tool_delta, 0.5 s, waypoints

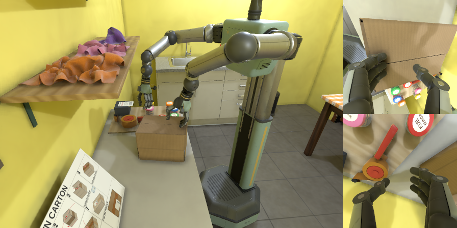R -194 598 1159, -14 97 -21, 74 -4 -67, 46, tips 0 -32 145, 23 31 146, 0 31 146, -23 31 147. L 15 562 905, -34 94 6, -93 -34 15, 60, tips 0 39 145, 23 -38 147, 0 -38 147, -23 -38 147. Base. Camera 786, 0 50 87, 100 1 0

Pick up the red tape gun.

R535430545519508574500t500500500i500500500m500500500r500500500 L502498506499500500506t500500501i500495500m500494501r500500500 B500500500
